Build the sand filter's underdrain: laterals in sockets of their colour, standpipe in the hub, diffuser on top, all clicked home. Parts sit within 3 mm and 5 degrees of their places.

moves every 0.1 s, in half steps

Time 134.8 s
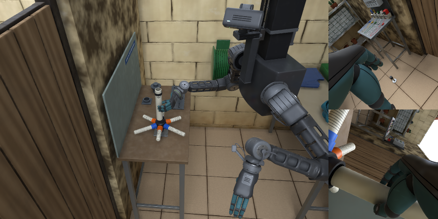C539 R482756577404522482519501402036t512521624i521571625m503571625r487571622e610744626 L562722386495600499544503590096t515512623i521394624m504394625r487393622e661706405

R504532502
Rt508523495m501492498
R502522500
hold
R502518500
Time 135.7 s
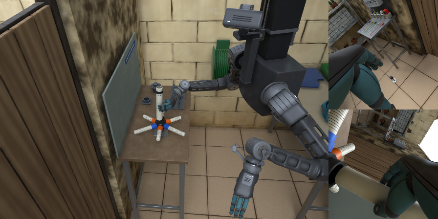C539 R483753578404524482519502402036t514520624i522572626m504570625r487568621e610743628 L563722386495600499544503590096t515512623i521394624m504394625r487393622e661706405

R498460500t501524494m500494498
R500466500
R500480500t499524494
hold
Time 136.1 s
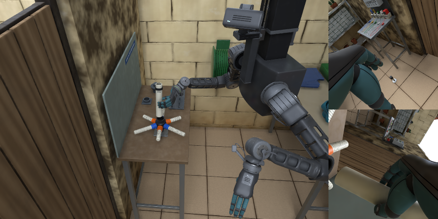C539 R483748577405524482519502402036t512520624i522572626m504570625r487569622e609742630 L562722386495600499544503590096t515512623i521394624m504394625r487393622e661706405

hold
hold
R500506500504500498500
R502516500511500495500
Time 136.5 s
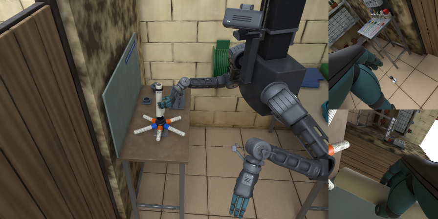C539 R483749577405525483519504402036t511520624i522572626m504571626r487569622e609742630 L563722386495600499544503590096t515512623i521394624m504394625r487393622e661706405

R502520500511500493500t500523494
R500522502509500493500
R500520502
R500518500
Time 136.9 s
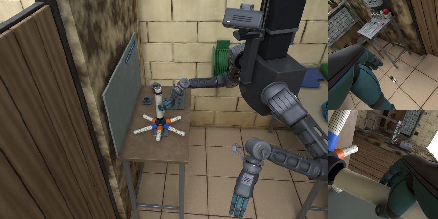C539 R483754578406529484519508402036t509521624i522572626m504571626r487570622e608741632 L562722386495600499544503590096t515512623i521394624m504394625r487393622e661706405

R500518498
R500516498
R500516500
R500522500
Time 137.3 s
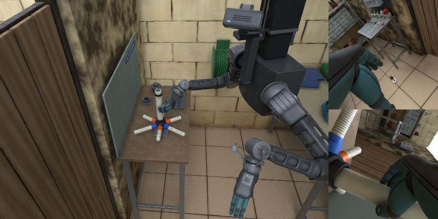C539 R483757577406529484519508402036t509521624i522572626m504571626r487570622e608742631 L563722386495600499544503590096t515512623i521394624m504394625r487393622e661706405

R500524500
R500522502t500523494r501497499
R500512502
R500504502
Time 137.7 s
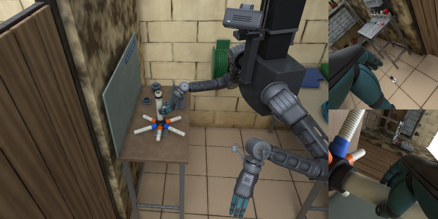C539 R483761578406529484519508402036t509521624i522572626m504571626r488570622e608742630 L563722386495600499544503590096t515512623i521394624m504394625r487393622e661706405

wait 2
Rt500528492i499483495m500491497
Rt503543482i499474491m501486495r501494499
Rt505550476i499469488m501484493r501493498
Rt506551475i499468487m501482493
hold
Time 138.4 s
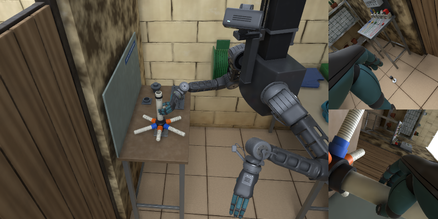C539 R483761577406529484519507402034t510522624i526571625m505571625r488570622e609742630 L562722386495600499544503590096t515512623i521394624m504394625r487393622e661706405

Ri493468488
R497506508m499483494
R497514506
R498522500
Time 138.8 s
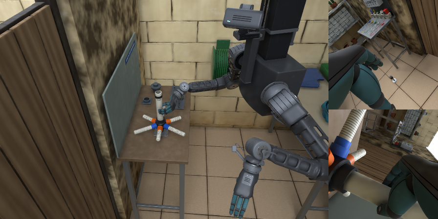C539 R483762578406529484519508402034t507522624i515571625m503570625r488570621e609743629 L562722386495600499544503590096t515512623i521394624m504394625r487393622e661706405

R502532498
R504540500
R504544500t517551475r500493498
R504546500
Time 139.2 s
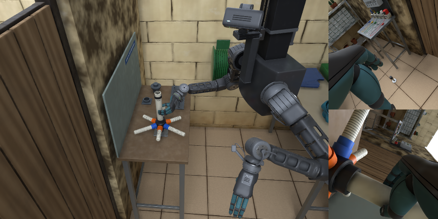C539 R482764578405527484518507402034t501522622i514571625m503570625r488570621e609743628 L562722386495600499544503590096t515512623i521394624m504394625r487393622e661706405

R504542497
R504542497
hold
hold
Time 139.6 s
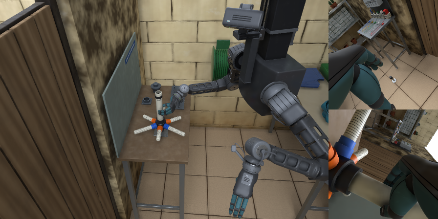C539 R482764578405526484518507402034t501522622i514571625m503570625r487569621e610744627 L562723386495600499544503590096t515512623i521394624m504394625r487393622e661706405

R504524498
R502508498
R502496498
R502486498
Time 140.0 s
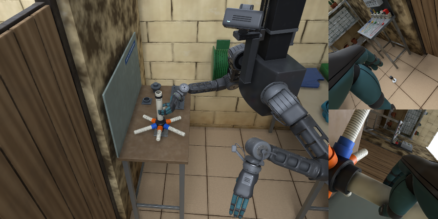C539 R483764578405529485518508402034t504522623i515571625m504570625r487569621e609743629 L562722386495600499544503590096t515512623i521394624m504394625r487393622e661707405

R500488498
R500490498
Rt513551475
hold
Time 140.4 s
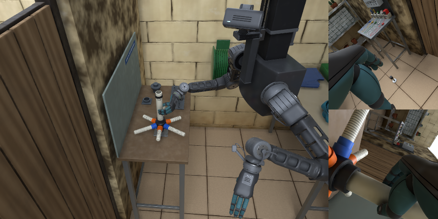C539 R483763578406530485519509402034t507522623i516571625m504570626r488569621e608742630 L563722386495600499544503590096t515512623i521394624m504394625r487393622e661706405

Rt508540485i503475492m500487495r500496499
R500494498t503515497i502491498m500495498r500498500
R500496498t500499500i499501500m500501500r500501500
Rt500497500i498503500m500503500r500503500
R500500500t499496499i498505500m500505500r500506500
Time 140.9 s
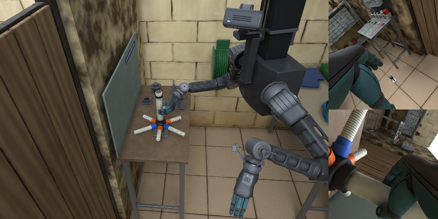C539 R483762578406529485519509402040t508518624i516573625m504572626r487571621e608742630 L562722386495600499544503590096t515512623i521394624m504394625r487393622e661706405

R502504500t503485500i501516500m500515500r500516500
R506504501t506483500m500515500r500516500
R522494505t506489501i502509500
R543484513500502498500t504500501i502500500m500501500r500502500
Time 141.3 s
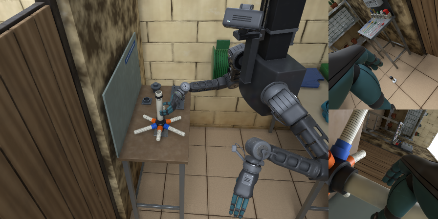C539 R486761578406529484519508402069t513503624i518588626m504587626r487587621e610742630 L562722386495600499544503590096t515512623i521394624m504394625r487393622e661706405

R567474530501510494500t502504501i503498500
R577470548501520490500t501504500m500498500e593468511
R562476574500530486500t501502500e586470502
R536486599498536484500e567476496
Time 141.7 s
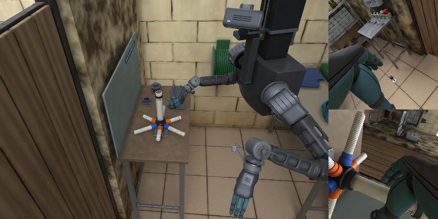C539 R499757589407536498506508400063t514508624i521586626m504585626r487586621e627736633 L563722386495600499544503590096t515512623i521394624m504394625r487393622e661706405

R512496614496538481500e541486495
R498502617496538481500e517498492
R488506615494538483500e501506492
R482508617494538483500e489510495
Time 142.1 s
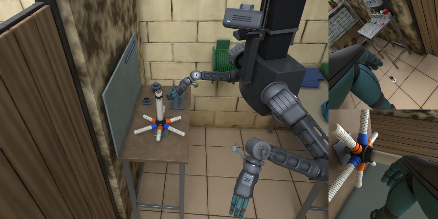C539 R499757618417550524475505403063t515508624i521586626m504585626r487586621e633734632 L563722386495600499544503590096t515512623i521394624m504394625r487393622e661706405

R480510616492538483500e476512497
R476512616490540483500e466514500
R472512613490540483500e457514505
R470514613490538485500e449514508
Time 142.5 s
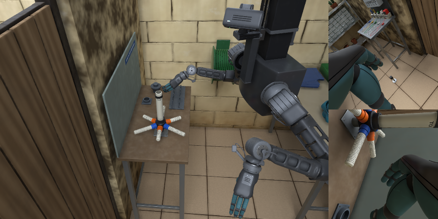C539 R494760644434563542449503414063t515508624i521586626m504585626r487586621e625737632 L562722386495600499544503590096t515512623i521394624m504394625r487393622e661706405

R466516613488538486500e442512511
R464518613488538486500e434508514
R460520612488538486500e428504515
R457524610485538488500e422498515
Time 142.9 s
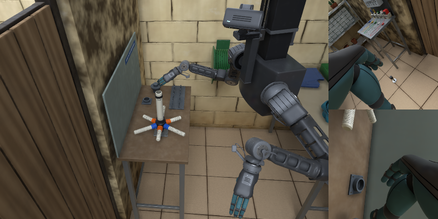C539 R487765670455573551427502432063t515508624i521586626m504585626r487586621e611739635 L563722386495600499544503590096t515512623i521394624m504394625r487393622e661706405

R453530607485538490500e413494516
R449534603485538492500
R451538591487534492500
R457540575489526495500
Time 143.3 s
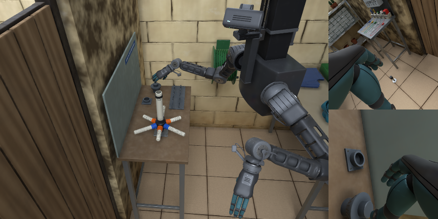C539 R477773691473581552411500454063t515508624i521586626m504585626r487586621e592736639 L562722386495600499544503590096t515512623i521394624m504394625r487393622e661706405

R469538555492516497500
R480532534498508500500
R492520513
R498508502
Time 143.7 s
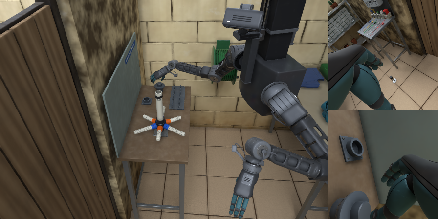C539 R474778698477583551409499459063t515508624i521586626m504585626r487586621e583733640 L562722386495600499544503590096t515512623i521394624m504394625r487393622e661706405

hold
hold
hold
hold
R514482500
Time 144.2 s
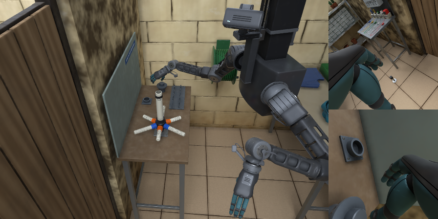C539 R474778698476583551409499459063t515508624i521586626m504585626r487586621e583733640 L562722386495600499544503590096t515512623i521394624m504394625r487393622e661706405

R531468496
R557478495500500498500
R569498496
R546520505
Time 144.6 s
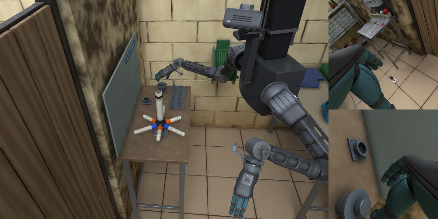C539 R486775697477583551409500459063t515508624i521586626m504585626r487586621e594735640 L563722386496600499544503590096t515512623i521394624m504394625r487393622e661706405

R510532513e497504496
R495520511
R498508504
R502502500
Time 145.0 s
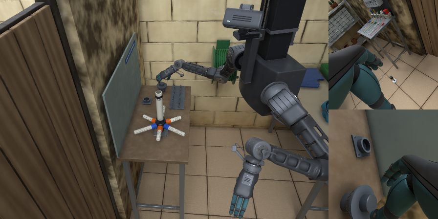C539 R486779699477583551409500459063t515508624i521586626m504585626r487586621e594736640 L563722386495600499544503590096t515512623i521394624m504394625r487393622e661706405

hold
hold
hold
R495518509
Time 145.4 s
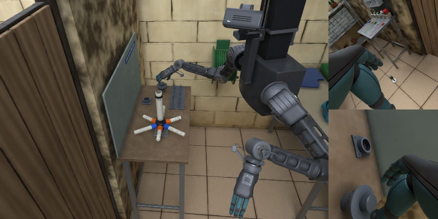C539 R486779699477583551409500459063t515508624i521586626m504585626r487586621e594736640 L563722386496600499544503590096t515512623i521394624m504394625r487393622e661706405

R490534519498500498500
R487540523
R489538523500500500500t500504500i500497500m500497500r500497500
R492536519t500505500i500498500m500498499
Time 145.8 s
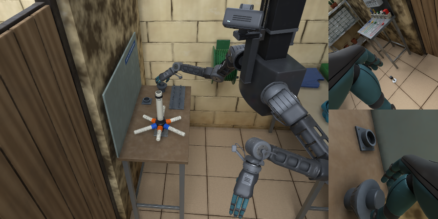C539 R483788704477583551409500459060t515509625i521584626m504584626r488584621e588734641 L563722386495600499544503590096t515512623i521394624m504394625r487393622e661706405

R492528517t500504500i500496500m500495500r500495500
R495516511t500511500i500489500m500488500r500488500
R498506504t500511500i500488500m500488500r500488500
R500504500t500511500i500488500m500488500r500489500
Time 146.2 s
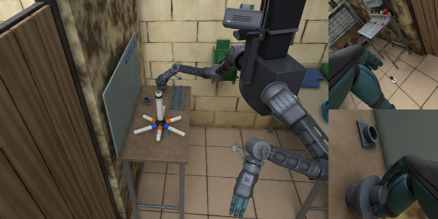C539 R482790706477583551409500459040t515519625i521573626m504573626r488572621e584733641 L563722386495600499544503590096t515512623i521394624m504394625r487393622e661706405

R500504500t500498500m500499500r500495500
Rt501503499i500498499m500498499r500496500
Rt501512497i500495498m500497498
Rt502521496i500492498m500495499
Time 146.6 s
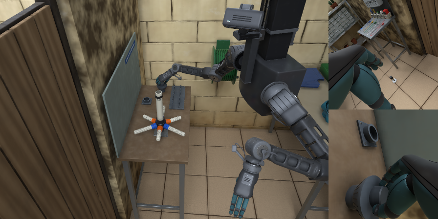C539 R482791706477583551409500459038t515519624i521571625m504572625r488567621e584733641 L562722386495600499544503590096t515512623i521394624m504394625r487393622e661706405

R500502500t502522495i500490498m500494498
Ri500489498m500493498r500499500
R500498500i500488498m500492498
R500482496
R501460492500498500500
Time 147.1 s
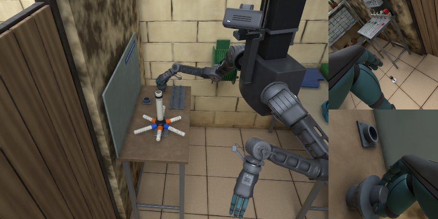C539 R482790706478583551409500459037t515521624i521572626m504573626r488566621e584733641 L563722386495600499544503590096t515512623i521394624m504394625r487393622e661706405

R500434484500490500500
R499414472500482500500
R501400458500474500500
R503394444500468500500e526490517
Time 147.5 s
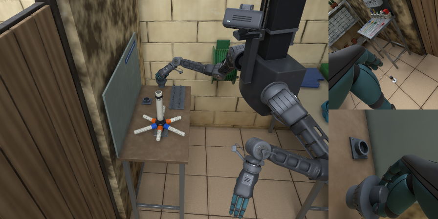C539 R482772699471583548415501448037t515520624i521572626m504573626r488566621e591731645 L563722386495600499544503590096t515512623i521394624m504394625r487393622e661706405

R502396434498464502500
R501398428498462502500
R501402422500462500500
R500408415498464500500
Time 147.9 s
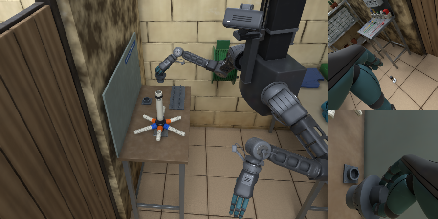C539 R482750683459583538432501426037t515520624i521572626m504573626r488566621e595728648 L563722386495600499544503590096t515512623i521394624m504394625r487393622e661706405

R499414409498464500500
R499416407498464500500
R499420405498462500500
R500422401500462502500
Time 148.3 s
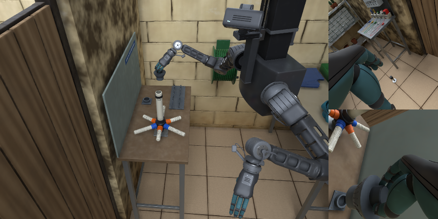C539 R482733662451583526454501411037t515520624i521572626m504573626r488566621e593725651 L563722386496600499544503590096t515512623i521394624m504394625r487393622e661706405

R500426397500462502500
R501430395498464500500
R499432395498464500500
R499436393498464500500
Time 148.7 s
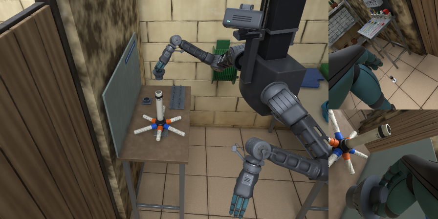C539 R483718638446583512480501402037t515521624i521572626m504573626r488566621e587720654 L563722386496600499544503590096t515512623i521394624m504394625r487393622e661706405

R499440391498462500500
R499442391498462500500
R497444389498464502500
R497446387498464502500
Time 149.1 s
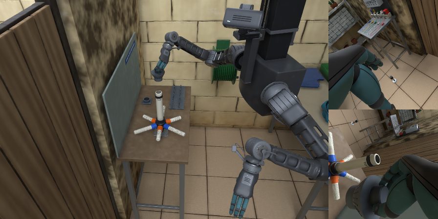C539 R483705614445583496508500400037t515521624i521572626m504573626r488566621e576712656 L562722386496600499544503590096t515512623i521394624m504394625r487393622e661706405

R500448385498462500500
R499452387500464500500
R499462391500468502500
R498476401498472502500
